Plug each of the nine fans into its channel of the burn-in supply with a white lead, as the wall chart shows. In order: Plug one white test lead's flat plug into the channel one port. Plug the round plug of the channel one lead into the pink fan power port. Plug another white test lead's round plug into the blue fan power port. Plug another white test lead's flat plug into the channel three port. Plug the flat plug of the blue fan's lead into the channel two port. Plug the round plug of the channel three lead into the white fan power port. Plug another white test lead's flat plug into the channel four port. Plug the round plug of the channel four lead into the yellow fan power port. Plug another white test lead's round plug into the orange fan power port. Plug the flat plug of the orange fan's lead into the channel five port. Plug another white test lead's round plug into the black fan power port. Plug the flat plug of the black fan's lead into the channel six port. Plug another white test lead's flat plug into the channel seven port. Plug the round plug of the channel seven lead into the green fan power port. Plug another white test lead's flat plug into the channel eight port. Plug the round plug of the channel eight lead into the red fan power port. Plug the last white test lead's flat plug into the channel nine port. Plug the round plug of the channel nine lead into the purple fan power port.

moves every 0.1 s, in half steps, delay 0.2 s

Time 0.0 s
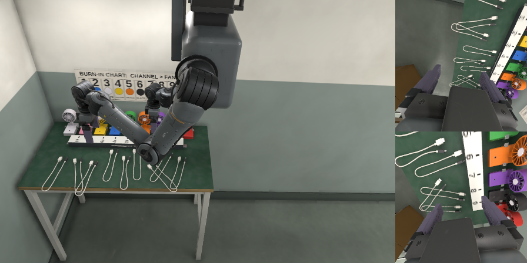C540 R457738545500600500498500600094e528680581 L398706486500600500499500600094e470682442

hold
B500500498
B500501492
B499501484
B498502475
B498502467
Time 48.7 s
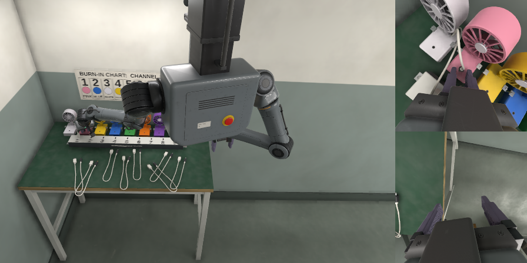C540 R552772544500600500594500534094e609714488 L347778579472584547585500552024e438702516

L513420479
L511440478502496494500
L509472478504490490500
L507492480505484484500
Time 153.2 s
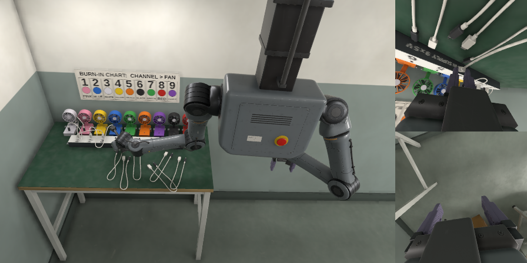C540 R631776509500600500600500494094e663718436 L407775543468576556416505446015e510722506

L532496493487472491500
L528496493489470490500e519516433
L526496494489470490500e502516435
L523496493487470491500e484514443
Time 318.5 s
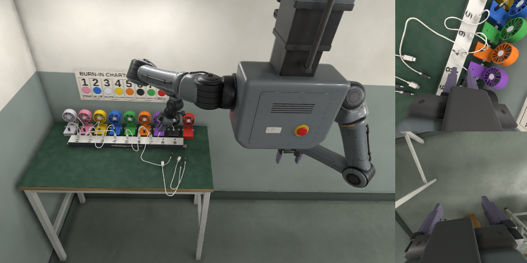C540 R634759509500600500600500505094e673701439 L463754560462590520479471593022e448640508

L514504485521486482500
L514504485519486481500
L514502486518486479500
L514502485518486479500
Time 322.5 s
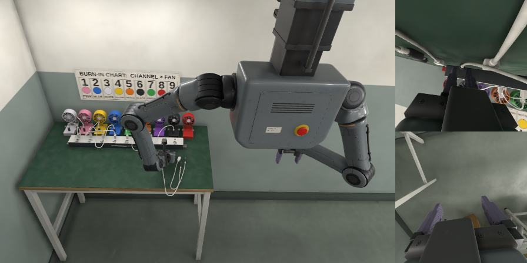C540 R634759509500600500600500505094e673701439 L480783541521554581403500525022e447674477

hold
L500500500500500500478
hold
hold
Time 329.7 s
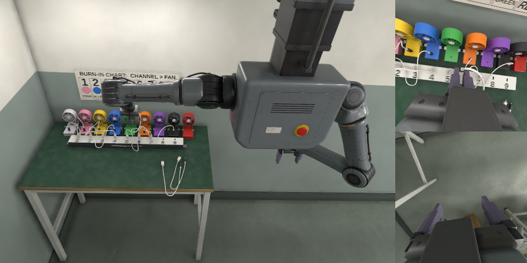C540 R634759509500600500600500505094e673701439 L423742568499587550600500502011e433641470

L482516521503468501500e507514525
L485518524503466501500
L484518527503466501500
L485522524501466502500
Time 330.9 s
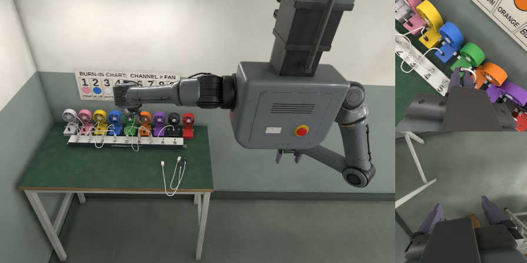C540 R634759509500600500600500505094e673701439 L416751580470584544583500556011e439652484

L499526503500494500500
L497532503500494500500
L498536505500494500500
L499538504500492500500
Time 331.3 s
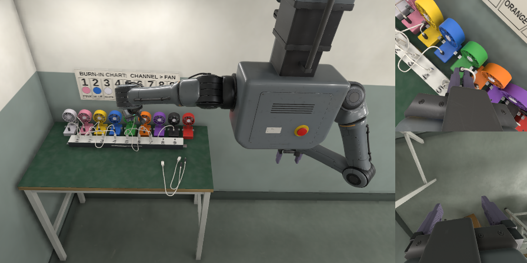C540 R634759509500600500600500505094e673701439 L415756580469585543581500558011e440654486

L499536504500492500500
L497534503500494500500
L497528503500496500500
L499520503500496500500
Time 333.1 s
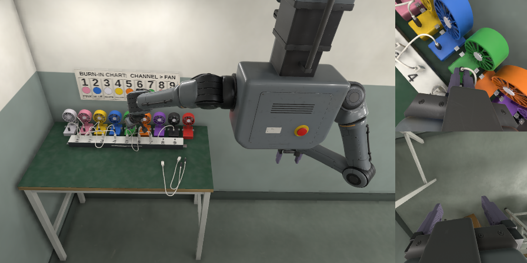C540 R634759509500600500600500505094e673701439 L415772582465584541576500564011e449666494

L500506500
hold
L500500500
hold
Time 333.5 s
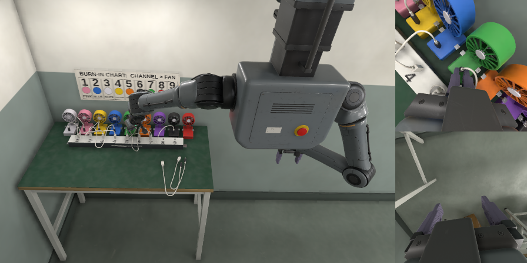C540 R634759509500600500600500505094e673701439 L415775581465584541576500564011e451668495

hold
L500502500
L500506500
L500508500
L500506500
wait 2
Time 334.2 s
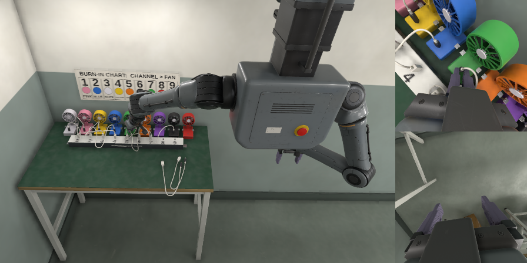C540 R634759509500600500600500505094e673701439 L414776581465584541576500564011e451669495

L500504500
L502508499
L502510499
L500512500499500498500
L500512500
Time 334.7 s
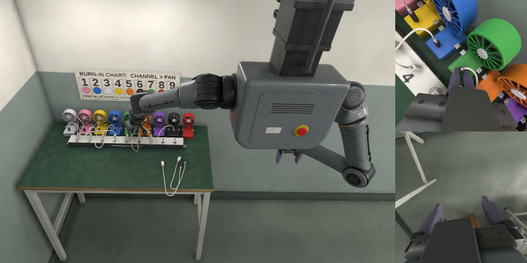C540 R634759509500600500600500505094e673701439 L415777581465584541576500564011e452669496

L502512499
L502516499
L502516499
L502516499
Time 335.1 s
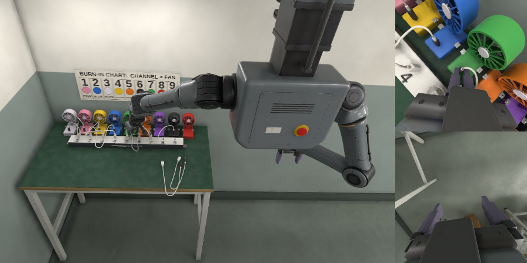C540 R634759509500600500600500505094e673701439 L415778581465584541576500565011e453670496

L501518497
hold
hold
L502514499e512502515
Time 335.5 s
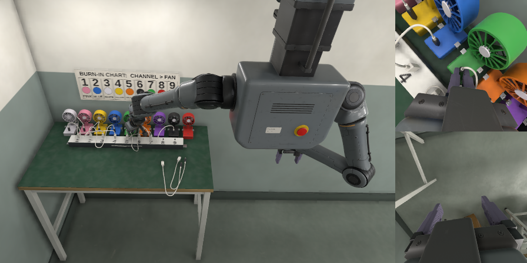C540 R634759509500600500600500505094e673701439 L415779581465584541576500565011e453671496

L502508499
L502504499
L500500500
hold
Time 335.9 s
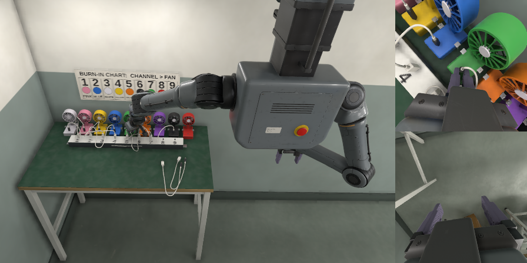C540 R634760509500600500600500505094e673701439 L415779581465584541576500565011e453670497

hold
L500500500500500500514
L500500500500500500509
hold
hold
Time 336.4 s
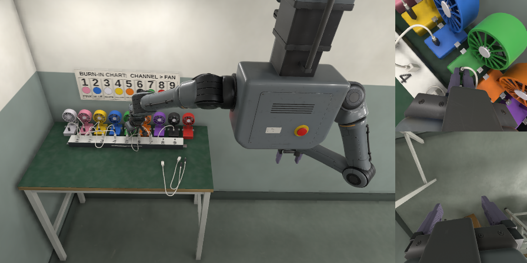C540 R634759509500600500600500505094e673701439 L415778581466585541576500564011e453670497

hold
hold
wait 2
L505490496
L507480491
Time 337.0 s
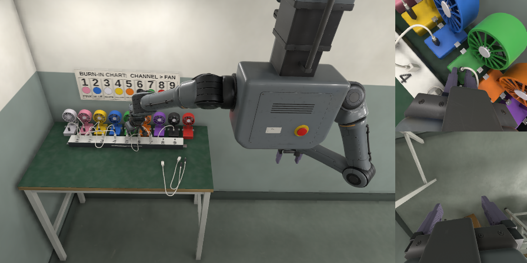C540 R634759509500600500600500505094e673701439 L415778581466585541576500564020e453670497

L508468487
L512460485
L511456488
L510456492
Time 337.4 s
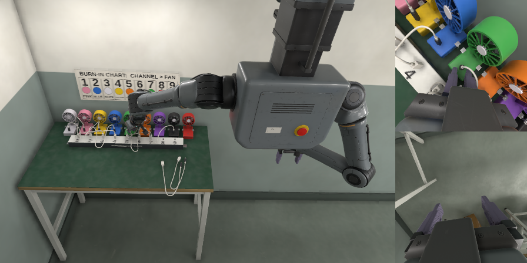C540 R634759509500600500600500505094e673701439 L416774579465585541576500565020e449666493

L509452495
L506452494
L507452495
L504454494
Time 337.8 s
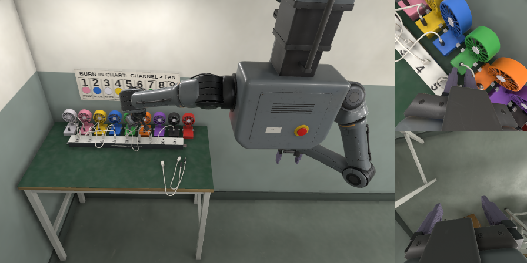C540 R634759509500600500600500505094e673701439 L418764577465585541576500565019e443660487

L502454495
L501454497
L501462497
L501474497
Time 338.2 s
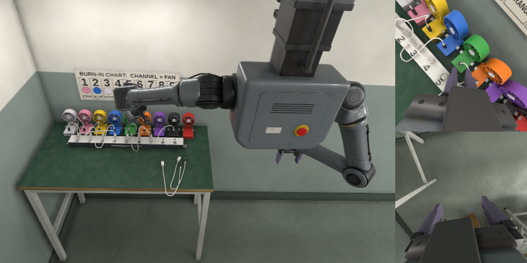C540 R634759509500600500600500505094e673701439 L419753576465584541576500565020e439654483

L499486498
hold
hold
hold
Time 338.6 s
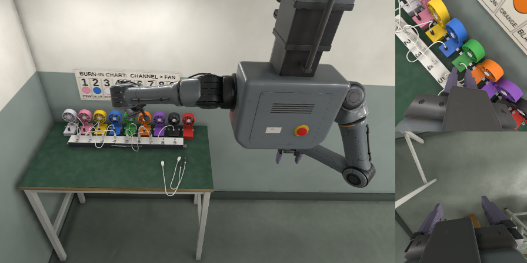C540 R634759509500600500600500505094e673701439 L419747575466585541576500564020e437650481

B500496500
B500484500
B499468500
B499455500
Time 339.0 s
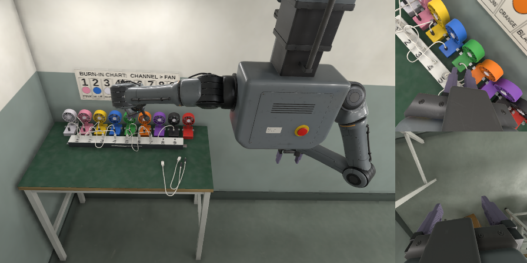C540 R635760509500600500600500505094e674701439 L420747575465584541576500564020e438650481

B499449501
B499450501
B499457500
B499470500
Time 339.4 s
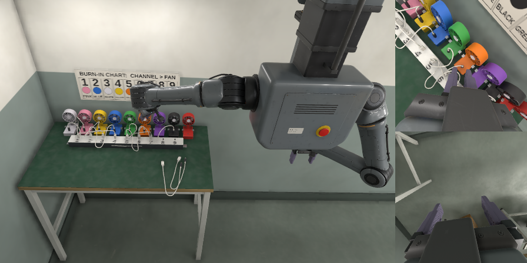C540 R653759509500600500600500505094e692701440 L438747576466585541576500564020e456650481

B499487500
hold
hold
hold
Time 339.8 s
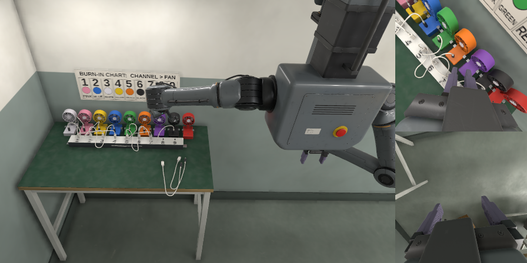C540 R667759510500600500600500505094e706701440 L452747576466585541576500565020e470650482

hold
hold
hold
hold
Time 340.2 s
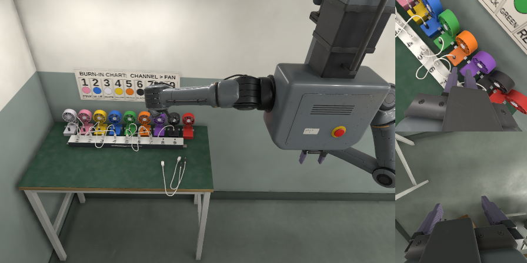C540 R666759510500600500600500505094e705701440 L451747576466585541576500565020e469650481

hold
L503500497499506503506
L506500494498514507500
L507500491497522510500
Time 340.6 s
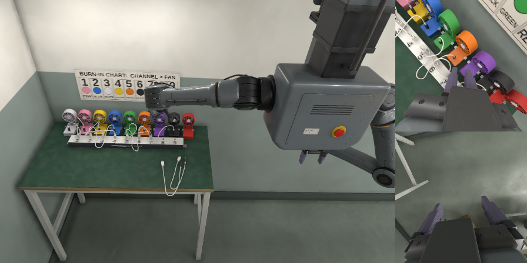C540 R666759510500600500600500505094e705701440 L451747576466585541577500564020e469650481

L511498488494528513500
L512498487495530515500
L512500487494530513500
L512500487494530513500
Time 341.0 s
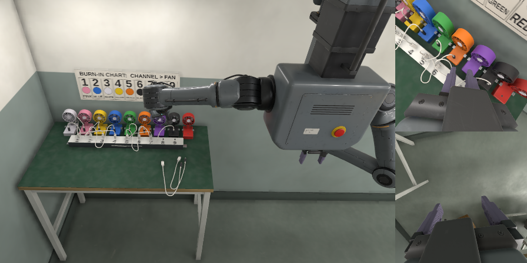C540 R666759510500600500600500505094e705701440 L453747574466583544585508551026e468649479

L513498489496530514500
L511498488496530514500
L513500489494530513500
L512500487494530513500
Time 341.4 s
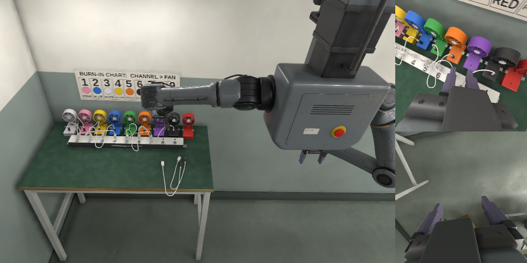C540 R666759510500600500600500505094e705701440 L456747571468582548593519530026e467646475

L512500487495530515500
L512500487495530515500
L512500487496528512500
L512500487496530512500
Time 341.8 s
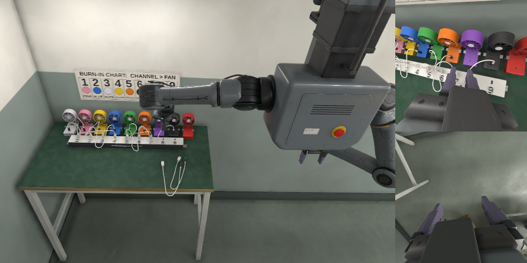C540 R666759510500600500600500505094e705701440 L458746568471581552595530506026e466644472

L513500489495530515500
L512500487495530515500
L512500487494530513500
L512502485494530513500
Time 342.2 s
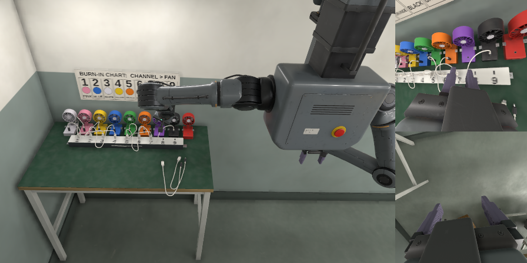C540 R666759510500600500600500505094e705701440 L462746565475580555589541481026e465642469

L514500486496530512500
L514500486496528514500
L512500487498528518500
L512500487498528518500
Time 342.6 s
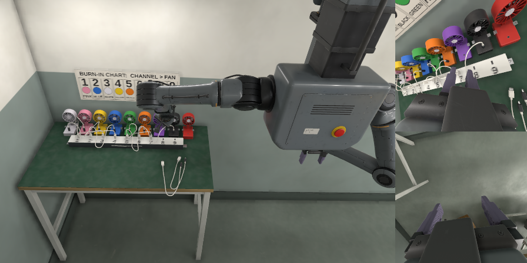C540 R666759510500600500600500505094e705701440 L464746562480580557577548459026e464640467

L511500488500528517500
L513500489500528519500
L512500487500528519500
L512500487500528517500
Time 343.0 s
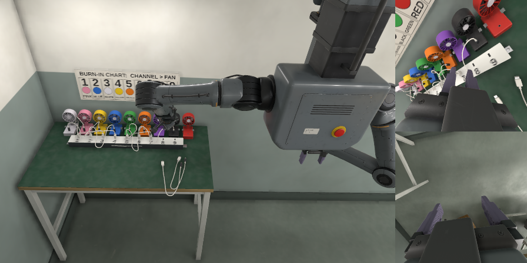C540 R666759510500600500600500505094e705701440 L467746559482578560559558443026e464639465

L512502487500526517500
L512502487500526519500
L514500486500528519500
L514500486500528519500
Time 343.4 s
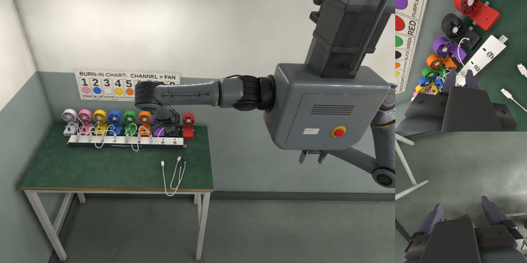C540 R666759510500600500600500505094e705701440 L470747557484576564537564433026e464638463

L512502487500528517500
L512502487500528517500
L512502487502528518500
L514502486502528518500
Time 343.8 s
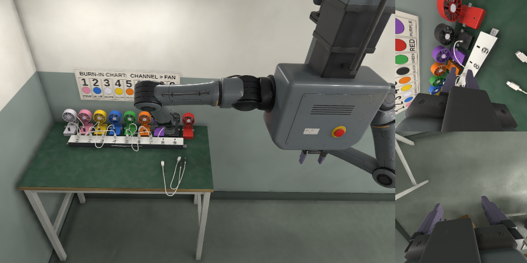C540 R666759510500600500600500505094e705701440 L473747554488574567512568427026e463637461

L512504487500528519500
L511504488500526519500
L512504487500526517500
L514504486500528517500
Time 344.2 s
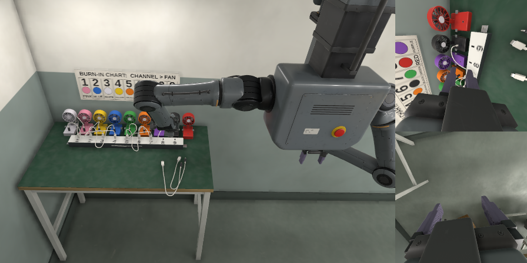C540 R666759510500600500600500505094e705701440 L476747551492572569486568428026e463636460

L513504489500528519500
L511504490502526518500
L511506490505526520500
L511508488505526521500
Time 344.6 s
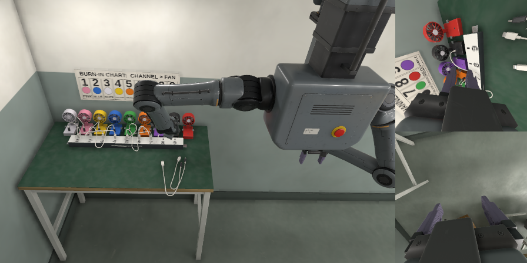C540 R666759510500600500600500505094e705701440 L479748548497571571461564434026e463636459

L511510490507524521500
L509514490507524521500
L509518490507524521500
L510520492507526521500
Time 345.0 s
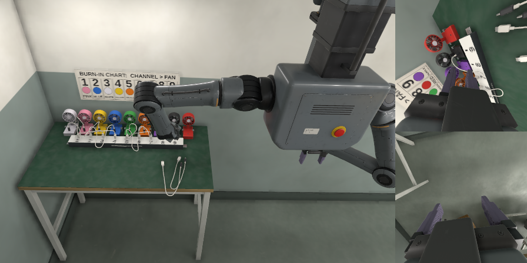C540 R666759510500600500600500505094e705701440 L481750546500567574440559446026e463638459

L512522492507526521500
L512524492509524520500
L511526490509524520500
L511526490507524521500e505524515
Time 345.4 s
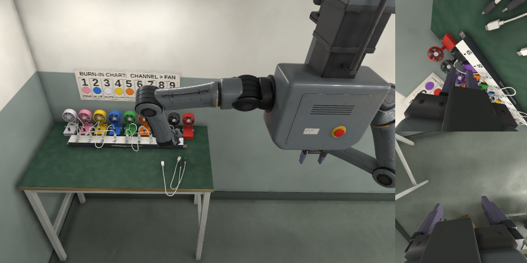C540 R666759510500600500600500505094e705701440 L484755544504563577422550463026e464642461

L511528490507524521500
L510528492507526521500
L511532488505526521500
L511532490507524521500
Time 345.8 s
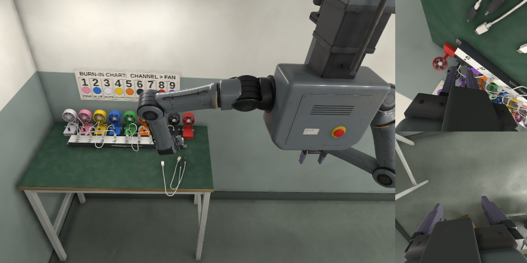C540 R666759510500600500600500505094e706702440 L486761542509559580409538482026e465648464

L511532490507524521500
L512532487507524521500
L511532488508522523500
L511536488509520525500
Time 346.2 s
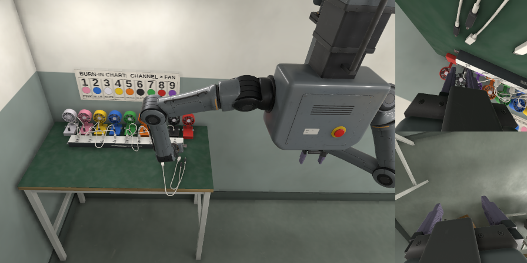C540 R666759510500600500600500505094e706702440 L489768540515557581403523503026e468655466

L511538488510520522500
L511532490509516518500
L508524493505512515500
L503512497
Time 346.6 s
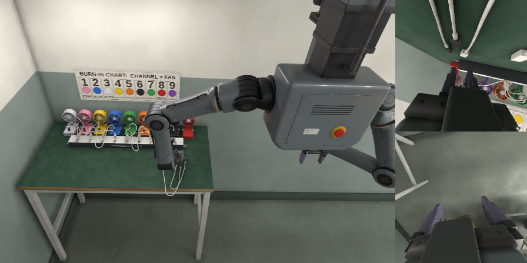C540 R666759510500600500600500505094e706702440 L491776537519554582402505519026e471664468

hold
hold
hold
L497508499500502500500
L497516497
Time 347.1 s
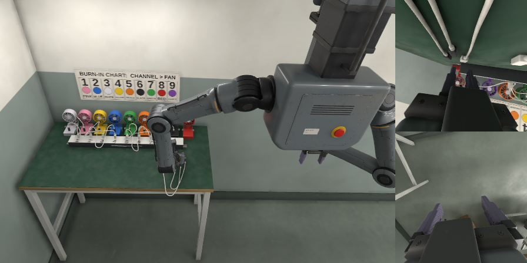C540 R666759510500600500600500505094e706702440 L492778536519554582403500523026e473667468

L499520496500502500500
L501520496498504501500
L499518496498504501500
L497516497500504500500
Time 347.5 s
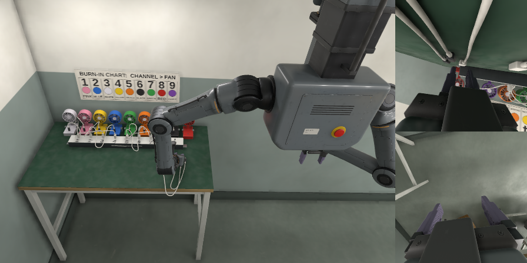C540 R666759510500600500600500505094e706702440 L492781535520554582403500525026e474670468

L499510498
hold
hold
hold
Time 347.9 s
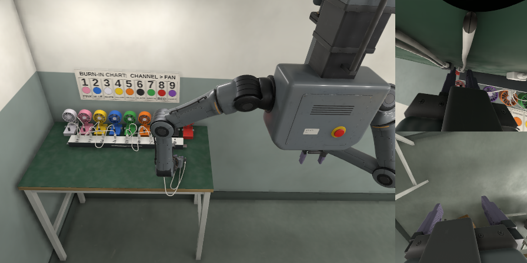C540 R666759510500600500600500505094e706702440 L492784535523554581404500527026e476673469

hold
L500500500500500500474
hold
hold
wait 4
